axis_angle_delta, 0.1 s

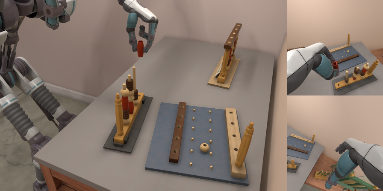R 643 -391 512, 0 0 -100, 100 0 0, 119, tips 21 -14 152, 30 130 154, 6 130 155. L 615 59 261, 9 -37 -93, -97 -23 0, 7, tips 21 -39 153, 24 -78 155, 9 -55 79. Base. Camera 1012 -674 627, -38 73 -57, 89 46 0

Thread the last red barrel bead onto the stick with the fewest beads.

right position: 0.1 0.0 0.0; thumb: 0.0 0.0 0.0; index: 0.0 0.0 0.0; middle: 0.0 0.0 0.0
left position: -0.8 -2.0 -0.2; rotation: 0.09 0.92 -0.38 0.6; gripper: 0.0; thumb: 0.1 -1.0 -0.2; index: 0.2 1.0 -0.2; middle: 0.0 0.0 0.0
base: 0.0 0.0 0.0
